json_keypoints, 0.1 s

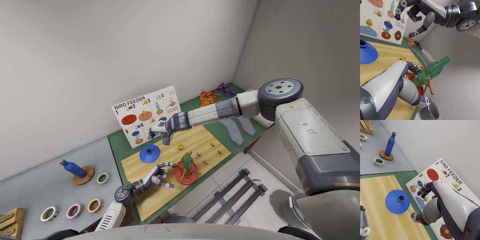R 505 114 185, 5 15 -99, 41 90 15, 52, tips 15 14 124, 24 80 125, 6 80 125, -10 40 66, -22 39 59. L 336 36 113, -8 -99 -10, -100 8 1, 78, tips 16 0 125, 24 -93 125, 7 -93 125, -10 -40 66, -22 -39 59. Base. Head -1 47. Camera 130 -1 731, 68 -1 -73, -1 -100 0
{"right": {"points": [498.7, 96.1, 303.9, 490.1, 81.5, 179.8, 519.8, 145.7, 190.9], "thumb": [14.9, 13.6, 124.3], "index": [23.5, 80.2, 125.2], "middle": [5.9, 80.2, 125.2], "ring": [-9.7, 40.2, 66.4], "little": [-21.6, 39.2, 59.2]}, "left": {"points": [346.0, 155.5, 124.3, 287.0, 40.5, 112.9, 385.1, 32.4, 112.2], "thumb": [15.7, 0.3, 124.8], "index": [23.5, -92.9, 125.4], "middle": [6.6, -93.2, 125.2], "ring": [-9.8, -39.8, 66.4], "little": [-21.6, -38.7, 59.4]}, "base": [0.0, 0.0, 0.000], "head": [-0.011, 0.819]}

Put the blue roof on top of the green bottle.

{"right": {"points": [502.7, 145.6, 268.2, 490.5, 122.0, 145.8, 521.2, 186.3, 151.2], "thumb": [14.9, 13.4, 124.3], "index": [23.5, 80.2, 125.1], "middle": [5.9, 80.3, 125.2], "ring": [-9.8, 40.2, 66.6], "little": [-21.4, 39.2, 59.2]}, "left": {"points": [345.9, 155.5, 124.3, 286.8, 40.6, 112.9, 385.1, 32.4, 112.2], "thumb": [15.6, 0.2, 124.8], "index": [24.0, -92.3, 125.4], "middle": [6.5, -92.7, 125.3], "ring": [-9.8, -39.7, 66.1], "little": [-21.0, -38.7, 58.9]}, "base": [0.1, 0.0, 0.000], "head": [-0.009, 0.820]}
